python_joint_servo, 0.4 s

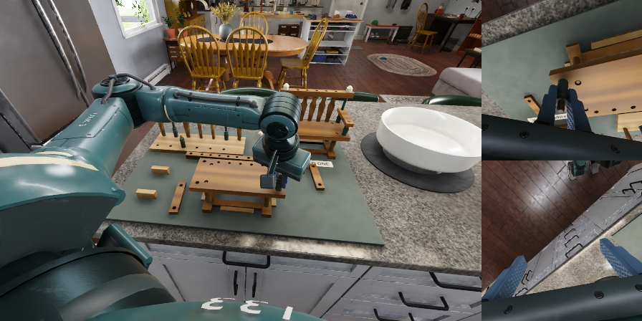R joints 154 63 -116 103 -55 115 -139, 335 -333 408, 0 0 -100, 0 100 0, 110. L joints 85 49 -86 120 73 -87 71, 437 175 133, 26 0 -96, -1 100 0, 16. Torso joints 484. Base. Head 36 41. Camera 96 49 501, 61 44 -65, 59 -81 0
right.servo_j([2.692, 1.098, -2.024, 1.795, -0.960, 2.010, -2.420])
right.gripper.move(0.110)
left.servo_j([1.491, 0.862, -1.502, 2.100, 1.281, -1.520, 1.244])
left.gripper.move(0.016)
torso.move(0.484)
base.move(0.000, 0.000, 0.000)
head.move(0.626, 0.714)

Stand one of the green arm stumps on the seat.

right.servo_j([2.690, 1.093, -2.023, 1.790, -0.959, 2.010, -2.421])
left.servo_j([1.482, 0.861, -1.508, 2.094, 1.278, -1.517, 1.240])
left.gripper.move(0.000)
torso.move(0.483)
